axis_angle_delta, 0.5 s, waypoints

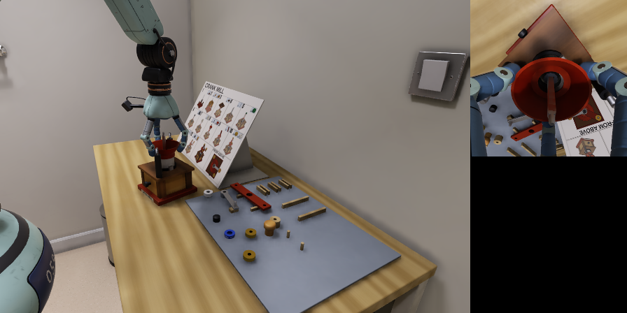R 379 253 142, -1 1 -100, 84 54 0, 72, tips 0 -43 146, 39 23 147, -38 22 147. Base. Camera 210 -494 428, 43 81 -39, 89 -46 3

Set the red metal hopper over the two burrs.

position: 0.0 0.0 -0.7; gripper: 5.8; thumb: 0.0 0.3 -0.1; index: -0.3 -0.2 0.0; middle: 0.4 -0.3 -0.1
base: 0.0 0.0 0.0
